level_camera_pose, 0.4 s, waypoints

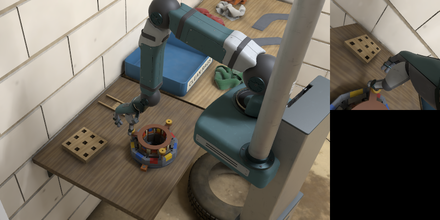R -111 1112 1081, 0 100 -1, -84 1 55, 48, tips 34 9 124, 24 72 125, 7 72 125. Base. Camera 1214, 3 68 73, 100 -5 0
R472778520500600499416501555048t500500500i500500500m500500500 B500500500

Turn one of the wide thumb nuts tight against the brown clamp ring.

R479778518500600500417500555021t478527497
